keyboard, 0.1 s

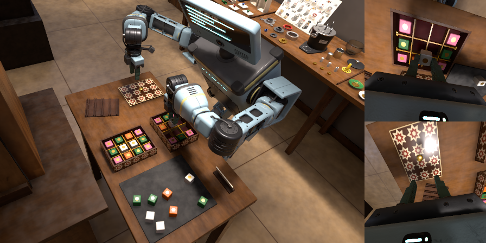R -147 820 1033, 0 100 0, 54 0 -84, 45. L 54 871 798, 1 100 1, 55 1 -83, 29. Base. Camera 968, 8 74 67, 99 -11 0

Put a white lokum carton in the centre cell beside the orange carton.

L> a1 r1 w6 x3
